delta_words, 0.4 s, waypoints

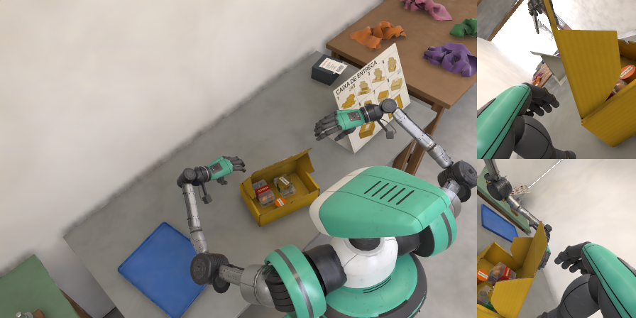R 242 1106 956, -60 80 5, -77 -55 -33, 83, tips 15 -3 125, 21 95 126, 4 95 126, -12 96 122, -28 95 107. L -107 1260 918, 32 88 35, -81 45 -37, 71, tips 15 -4 124, 21 -90 126, 4 -90 125, -13 -91 122, -27 -91 109. Base. Camera 1378, -6 78 62, 100 7 0

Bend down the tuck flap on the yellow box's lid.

R near 1 tipaway 0 open 1t500500500i500500500m500500500r500500500l500501499 L right 78 down 29 away 55 cw 3 tipleft 1 open 25t500516499i500484499m500483500r500484500l500487494 B500500500
